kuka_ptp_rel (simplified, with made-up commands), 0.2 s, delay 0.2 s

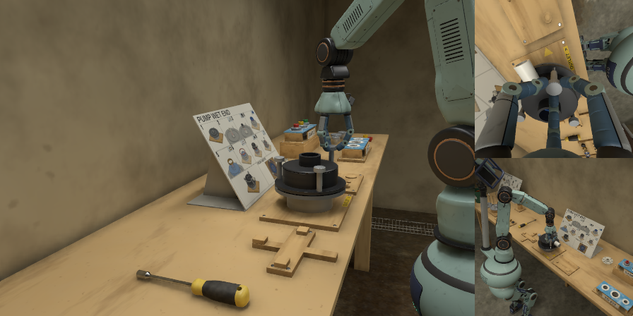R joints 38 -5 121 8 56 -170, 269 -205 168, 1 1 -100, -61 79 0, 23, tips 0 -19 146, 17 10 146, -18 10 146. Torso joints 226. Base. Camera 86 792 372, 42 -88 -23, -91 -42 -4

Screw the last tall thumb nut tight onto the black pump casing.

PTP_REL {A1 -0.07, A2 0.38, A3 0.40, A4 0.06, A5 -0.78, A6 -0.05}
GRIP(8.1)
